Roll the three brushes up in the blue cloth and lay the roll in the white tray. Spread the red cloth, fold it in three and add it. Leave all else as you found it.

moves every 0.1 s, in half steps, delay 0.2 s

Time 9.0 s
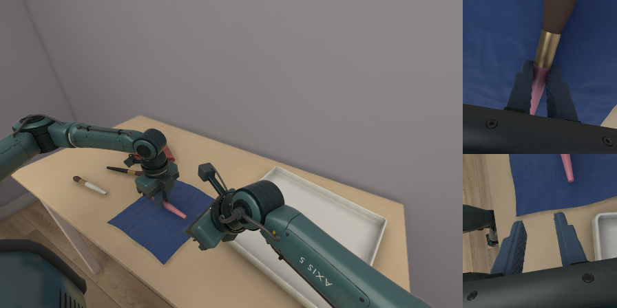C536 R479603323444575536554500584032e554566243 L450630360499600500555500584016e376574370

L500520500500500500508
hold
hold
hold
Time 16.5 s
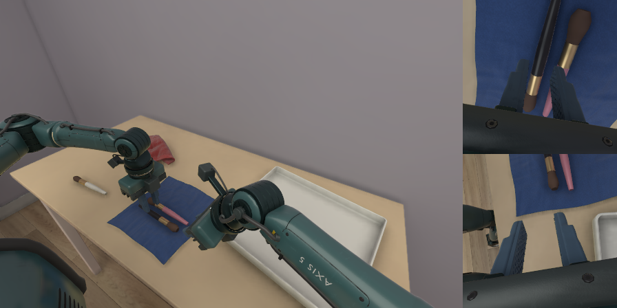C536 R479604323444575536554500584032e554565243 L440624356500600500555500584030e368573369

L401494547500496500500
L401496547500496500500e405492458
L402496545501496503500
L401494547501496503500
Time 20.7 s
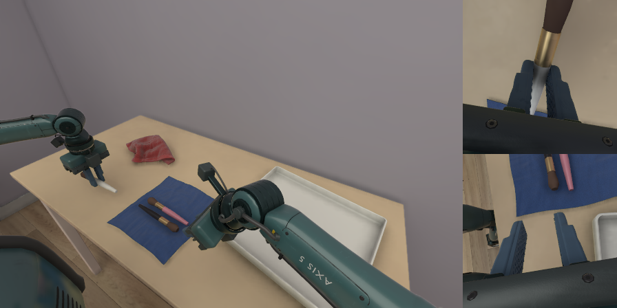C536 R479603323444575536554500584032e554565243 L395623376500600500548500588016e324571347

L596500441500504500500
L596500441499506497500
L596502441499506497500
L596502441498504499500e604498541
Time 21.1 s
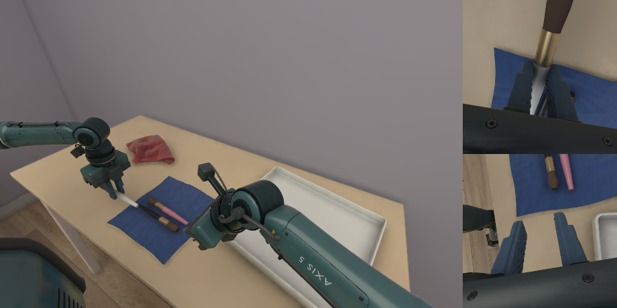C536 R479603323444575536554500584032e554565243 L416623363499600501551500586016e339572359

L591506445500504500500
L582512450500504500500
L553536465
L522556486
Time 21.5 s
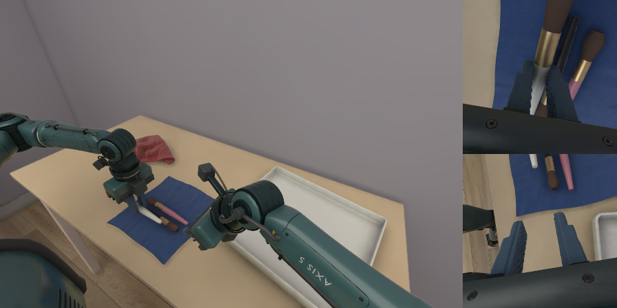C536 R479604323444575536554500584032e554566243 L437624351500600501554500584016e361572368

L504556495
L501540498501502498510
L500520500501502498509
hold
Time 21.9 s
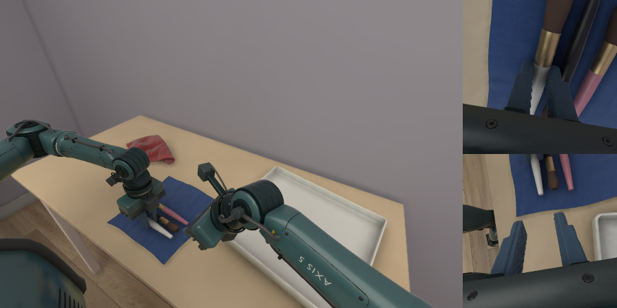C536 R479603323444575536554500584032e554565243 L442635347500600500555500584016e370577369

hold
hold
hold
R484510501494500493500 L497480501
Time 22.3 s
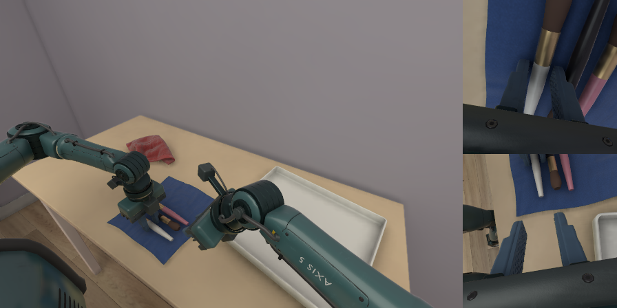C536 R479603323444575536554500584032e554566243 L442636347501600500555499583025e370579369

R467520505491500485500 L497458501499500502500
R457526507489500482500 L486446502
R455528506485502480500 L472444503499500502508
R454528505484502477500 L450456503
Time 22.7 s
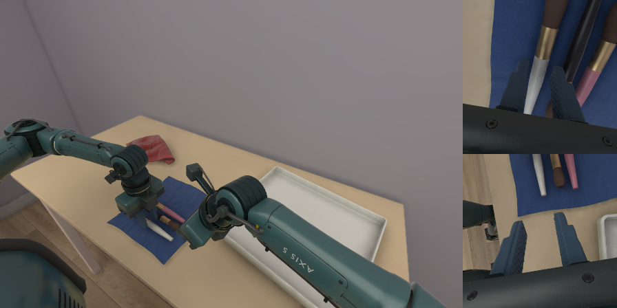C536 R474606324450580533554499584032e553564248 L441630348500600500555500583025e370576369

R452528504486500478500 L432472504e425478485
R452528504486500478500 L421486505
R454528505486500478500 L421494505
R452528504486500478500 L434498505
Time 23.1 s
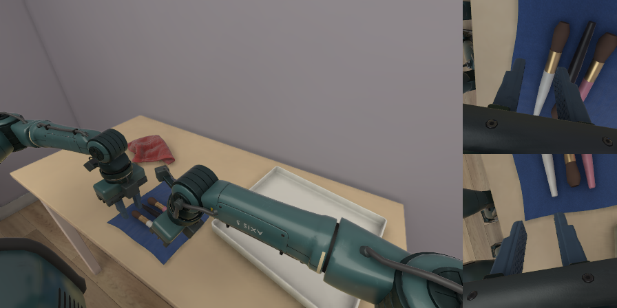C536 R464613324464591523554500584032e546558267 L429622348500600500555500583033e359571367

R454526503486500478500 L454498503
R461522504489500482500e439478560 L476498500500500500500
R470518504491502487500
R482510501494502493500
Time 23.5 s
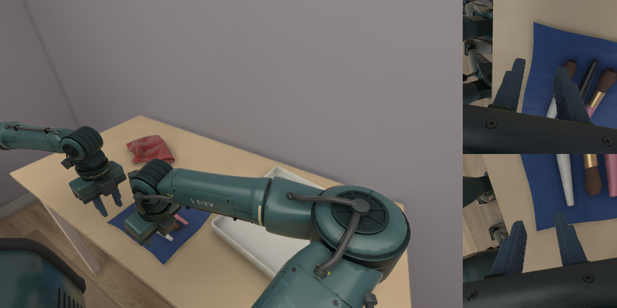C536 R454619325481597513555500584032e533553284 L416621349500600500555500583033e343571361

hold
hold
hold
R499516502500498500500 L501522503
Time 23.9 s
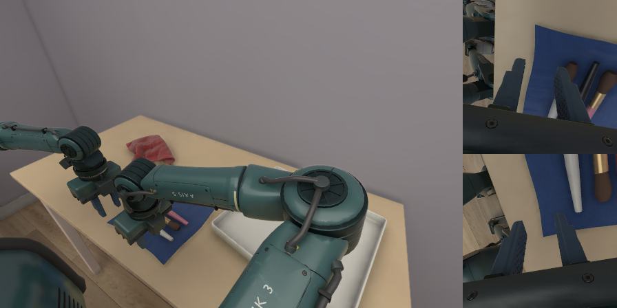C536 R451621326485598510555500583032e526551290 L416621349500600500555500583033e342571361

R501534503 L501544503
R501546503 L501556503500498500500
R501550503 L500558500
R500544500 L500552500501500498500
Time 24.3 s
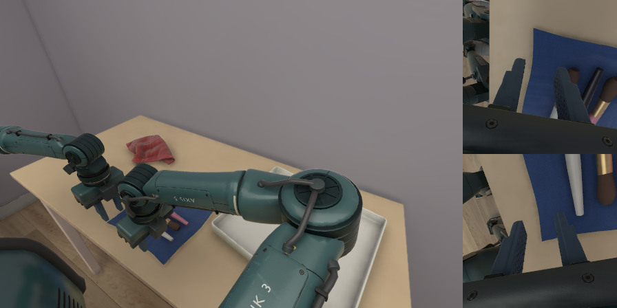C536 R451626326485598509555500584032e526553291 L416627349499600500555500583033e342573361

R500532500 L500540500
R500518500 L498522499
hold
L500504500
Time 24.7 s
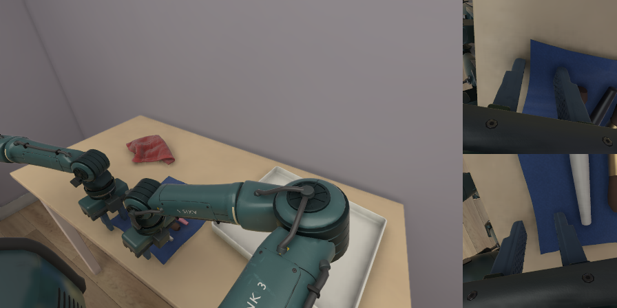C536 R451634326485598509555500584032e525558293 L416637349500600500555500584032e342577360

hold
R500500500
R500504500
R500508500
R500510500
R500508500
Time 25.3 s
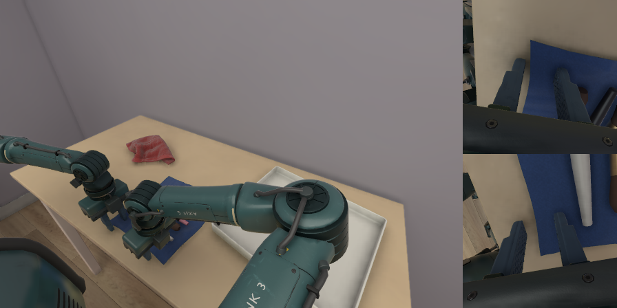C536 R451635326485598510555500584032e525559293 L416637349501600501555499584032e342577360

R499508502
R499510502
R500510500
R500508500
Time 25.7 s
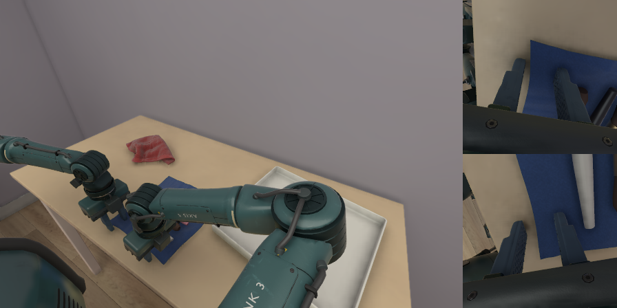C536 R451637326485598510555500584032e525560293 L416637349501600501555499584032e342577360

R500508500
R500500500 L500500500500500500500
hold
hold
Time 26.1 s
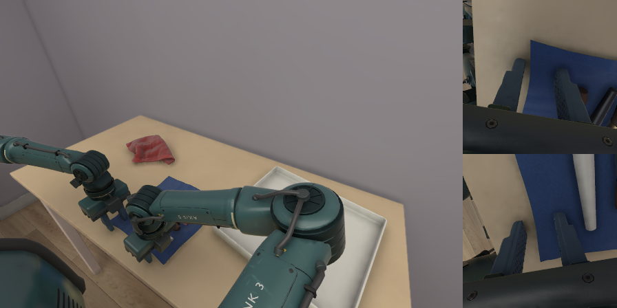C536 R451638326486598510555500584032e525561294 L416637349501600501555499584033e342577360

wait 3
R500504500
R500504500500500500468 L500502500500500500468
R500504500
hold
hold
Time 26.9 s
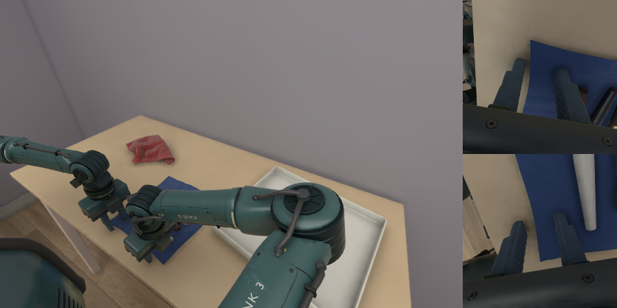C536 R451638326485598510555500584027e525561294 L416637349501600501555499584028e342577360

hold
hold
hold
hold
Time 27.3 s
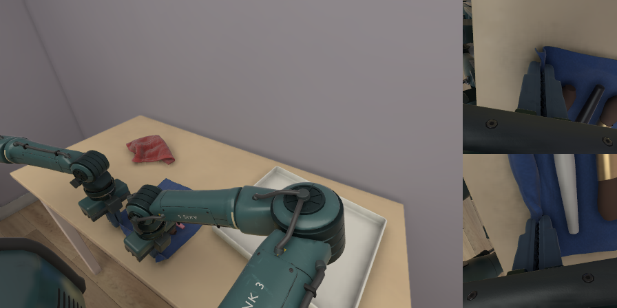C536 R451638326485598510555500584002e525561294 L416637349501600501555499584002e342577360

hold
hold
hold
R506486507 L505482509
R514466517496500500500 L513462519497500503500
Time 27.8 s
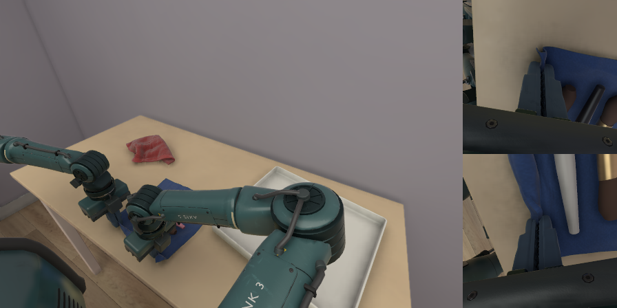C536 R451638326485598510555500584002e525561294 L416637349501600501555499584002e342577360

R525456531487500505500 L523454532487500509500
R534458542479498512500 L528456544477500516500
R538472552472498518500 L536468552472500518500
R538490555468496521500 L538486555469500519500
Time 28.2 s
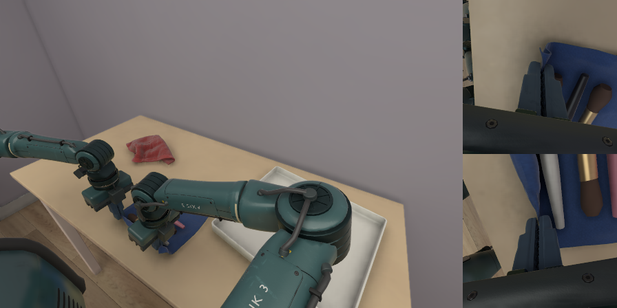C536 R454632330484599506555504584002e526559292 L419631353497600496555504584002e346575362

R538506555471496520500 L538506557471500520500
R536518552475498515500 L535520553477500516500
R529524542485498509500 L527524546487500509500
R523522532497500503514 L519522535497500503514
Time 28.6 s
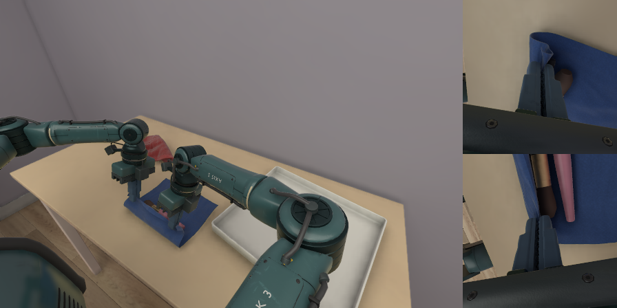C536 R462628342469594484550531581002e526567294 L427627365483595474552531579002e362575368

R513514519 L511514518
L504506506
Le502494501
hold
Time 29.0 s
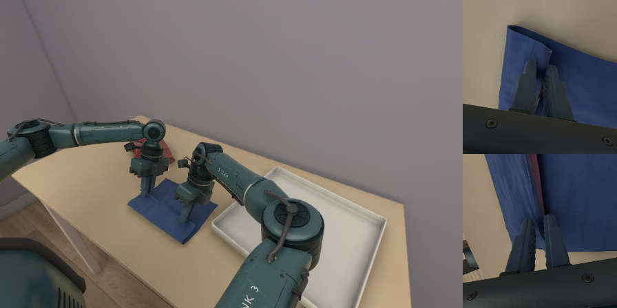C536 R467632349465591478548538579016e522572297 L432631372479592468551538577014e371578369

hold
R500500500
hold
hold
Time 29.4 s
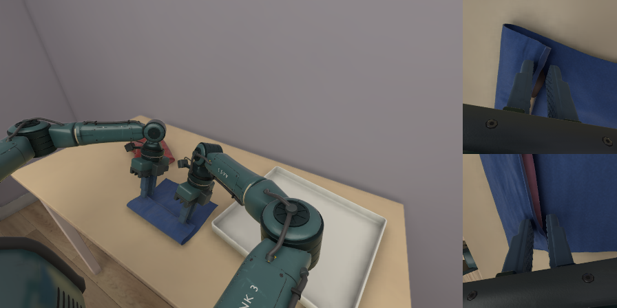C536 R467632349466591478548537579016e522571297 L432631373479593468551538577016e371577370

R508482512507500494500 L508484512509500495500
R516466527516500490516 L519468526518500490516
R525464540521502488500 L529464542522500486500
R535470553522502486500 L537470554523500484500
R545476569525502483500 L545478569525500483500
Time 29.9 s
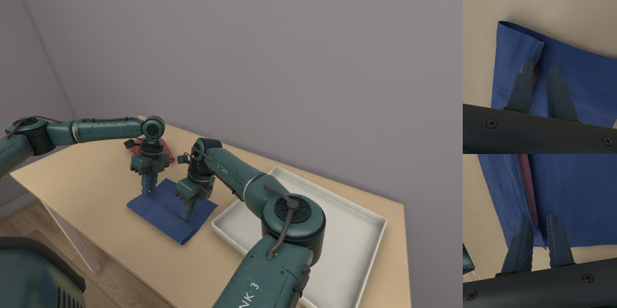C536 R469629352469594483550531581021e522568297 L433628375483595474552531579017e371575370

R551482576526502481500 L549484575527500484500e525482503
R545486565522504486500 L543488564522500486500
R533490548516502490500 L531490547516500490500
R517496525510500493500 L517494525510500493500
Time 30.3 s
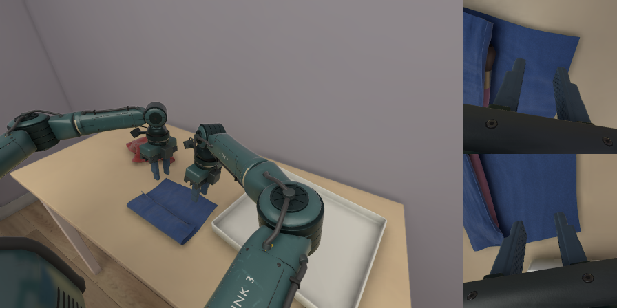C536 R478623366481598502554509584032e520563298 L443622389495600492555509583032e375572370

hold
hold
R500500500
R500502500 L498504499
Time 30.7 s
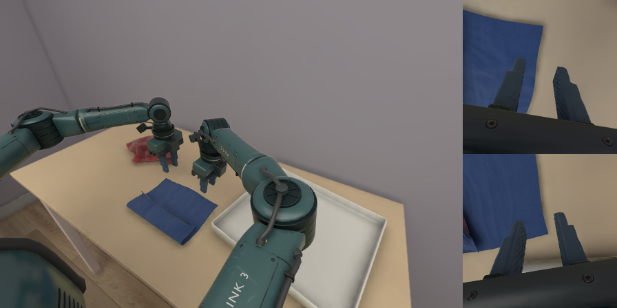C536 R482622373485599509554500584032e518562299 L447621396500600500555500583032e377571370

R495520496 L497522497
R493540490500502500500 L494540493
R493554490 L493554490
R494558493 L494560493
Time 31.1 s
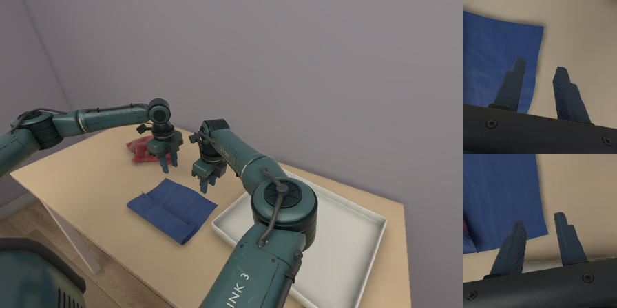C536 R482623372486599509555500584032e519563298 L447623396500600500555500583032e376572370

R495552496 L497554497
R499542497 L499542497
R500524500 L500524500
R500508500
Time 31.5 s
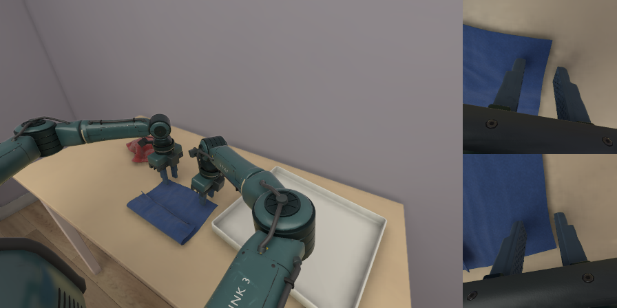C536 R481635371486599509555500583032e519569298 L446635394500600500555500584032e375577370

hold
R500508500500500500468 L500506500500500500468
hold
hold
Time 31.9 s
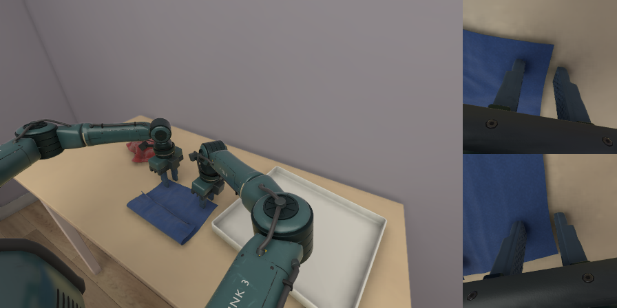C536 R481637371486598510555500583032e519570299 L446637394500600500555500584032e375578370

hold
hold
hold
hold
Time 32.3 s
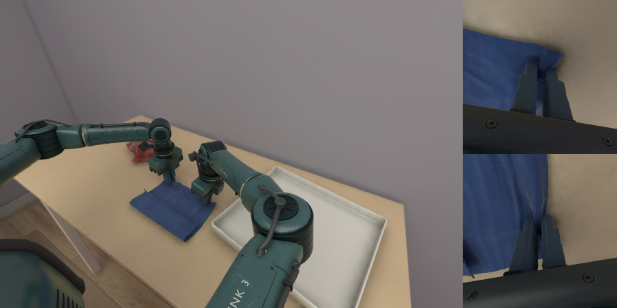C536 R480637371485598510555500583003e519570299 L446637394500600500555500583004e375578370

hold
hold
hold
R499486493 L497484497
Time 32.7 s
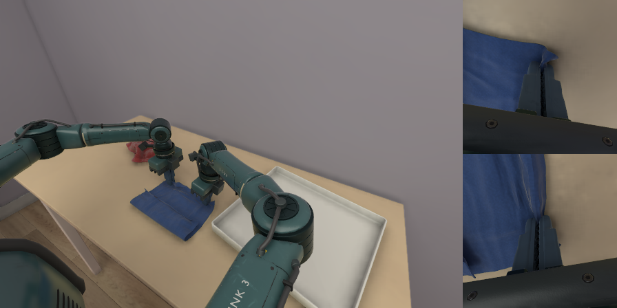C536 R480637371485598510555500583002e519570298 L446637394500600500555500583002e375578370

R494462484 L492460488
R483440470504500495500e519450482 L482440472503500497500e468468498
R474434457510500492500e524438476 L471434458510500493500
R463442446516500490500e523440473 L463442446513500491500
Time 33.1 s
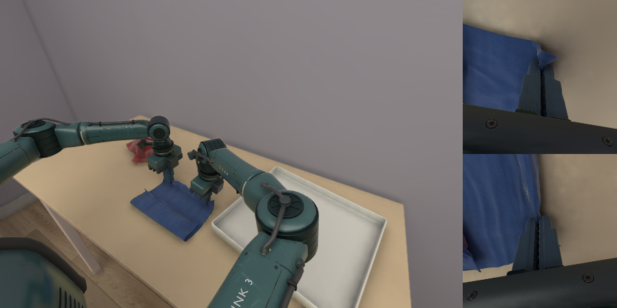C536 R480634369486598510555500583002e521568297 L445633393500600500555500583002e373577370

R458456439516502490500e520444472 L459454437516500490500
R455474431515502491500 L453472430516500490500
R450490426513502491500 L450490426513500491500
R451510429512502492500 L453510430510500492500
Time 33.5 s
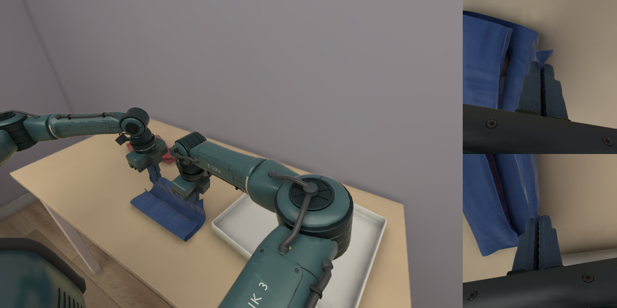C536 R472622358493598520556487582002e526555292 L438621381507599511555487583002e359571368

R456528438511500494500 L459528437510500493500
R468546455509500495500 L469548453509500495500
R481560474 L482560472
R492560490501500498500 L492560490501500498500
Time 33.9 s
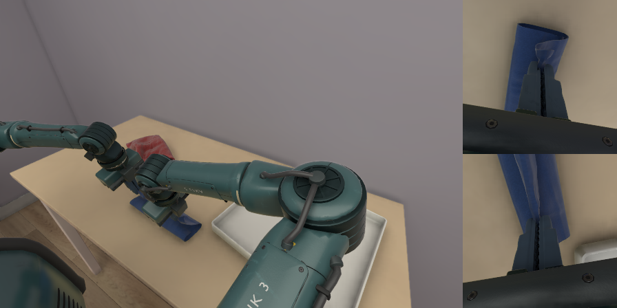C536 R462623342499595530555475580002e525549290 L427622366513597520553476581002e345572362

R497550497500500500514e491524514 L498550499501500498514
R500528500e495510506 L500528500
hold
hold
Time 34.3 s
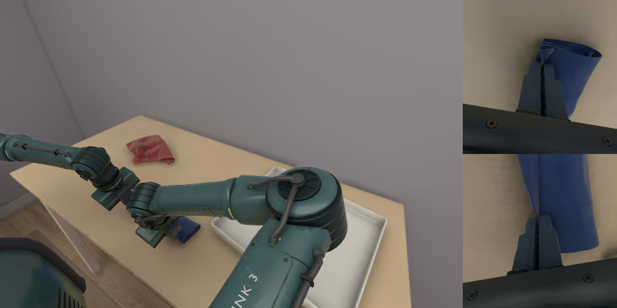C536 R460635339501595532555473579002e523554294 L425634363515596523553473580005e343577361

hold
hold
hold
hold
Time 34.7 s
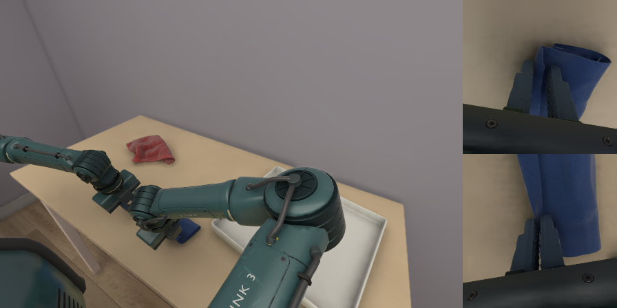C536 R460636339501595532555473579009e523554294 L425635362515596523553473580016e342577361

hold
hold
hold
hold
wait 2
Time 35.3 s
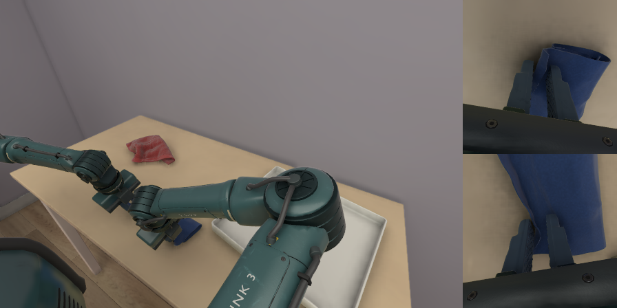C536 R460636339501595532555473579016e523554294 L425635362515596523553473580016e343577361

hold
hold
hold
hold
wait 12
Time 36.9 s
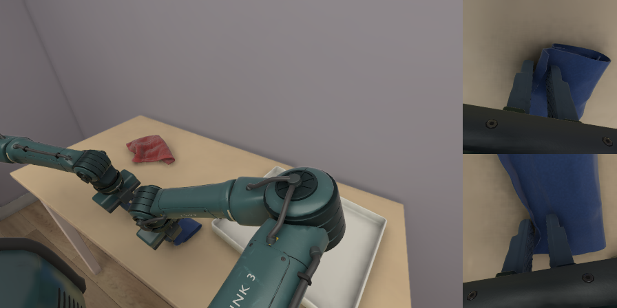C536 R460636339501595532555473579016e523554294 L425635362515596523553473580016e343577361

hold
hold
hold
hold
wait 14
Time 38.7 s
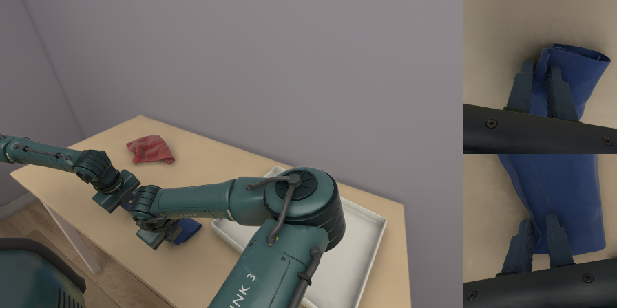C536 R460636339501595532555473579016e523554294 L425635362515596523553473580016e343577361

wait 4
R493484490497500503500 L493484490496500505500
R489468482491500505540 L490468484490500507540
R497460488487498505540 L493460492484500506540
R509460500482498505540 L499460506479500503540
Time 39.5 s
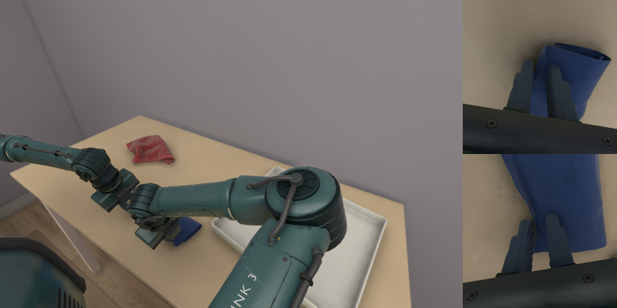C536 R459634338499595530555475580016e523554294 L424633361513597520553476581017e343577361

R531460519476500504540 L511458529470502497540e499478502
R548462531472500503540 L520460547467502491540
R546470530477500503538 L520466547471502491536
R532478521483498503500 L515476534478502494500
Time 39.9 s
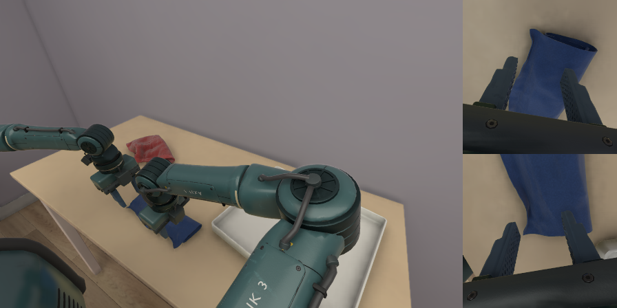C536 R463625339496599515556490583051e525551291 L425624365513599502554491583053e343573361

R516488512491498500500 L508486517
L503496503498500499500
L500500500
L500500500500500500500
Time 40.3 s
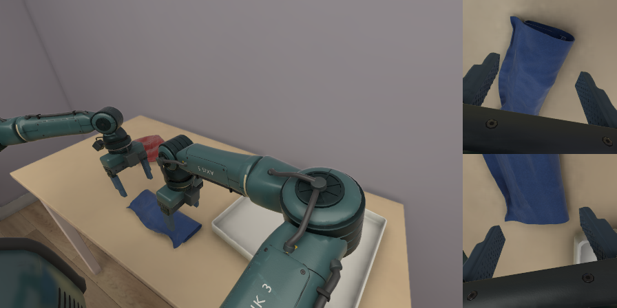C536 R469621343494600504555500584085e526552291 L428619371517598489555500583084e345572362

hold
R500504500500502500500 L500504500
R502522501499504502500 L500522504500502500500
R503542499499506502500 L500542509501504498500
R503554499 L502554510501504498500
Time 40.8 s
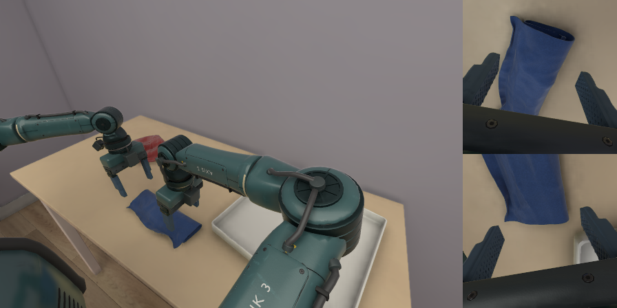C536 R469621343495600504555499583084e526552291 L428620371517598489555500583084e345572362

R502558501500502500500 L499560506
R500552500500502500500 L499554502
R500544500 L500542500
R500524500 L500522500
